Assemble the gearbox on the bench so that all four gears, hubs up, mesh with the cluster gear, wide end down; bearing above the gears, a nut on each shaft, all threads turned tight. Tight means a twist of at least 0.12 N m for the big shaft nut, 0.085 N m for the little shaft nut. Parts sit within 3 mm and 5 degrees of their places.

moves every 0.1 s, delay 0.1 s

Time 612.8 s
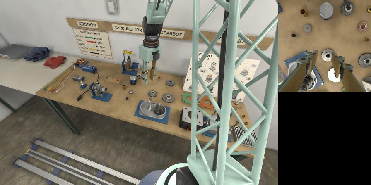C546 R521631416500600498578501562049e535461338

R483513552
R483512552
R483512553
R483512553
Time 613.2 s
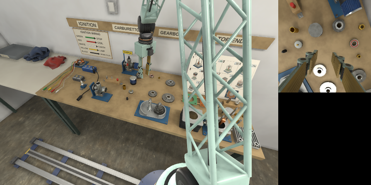C546 R514636438500600498578501563049e531472354

R484514552
R485519546503499501500
R488525539
R492528526
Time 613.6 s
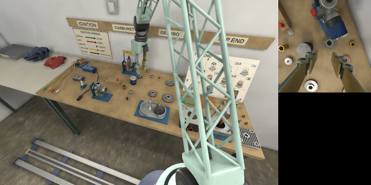C546 R507641458500600498577501563049e527485368

R495528515
R498521506
R499514502502500500500
R500506500
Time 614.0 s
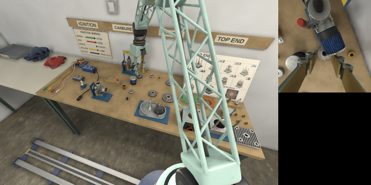C546 R505652466500600499577501564049e525494376

hold
hold
R500506500
R501512500
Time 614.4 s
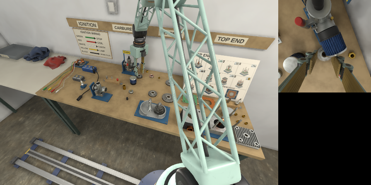C546 R505653466500600500577500564049e524494377

R501514500
R500511499
hold
R500503500
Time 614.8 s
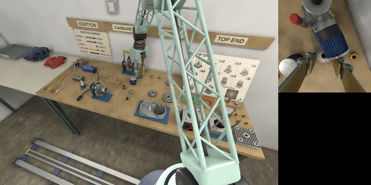C546 R505658466500600500577500564049e524496379

hold
R500500500500500500460
R500500500500500500460
R500500500500500500460
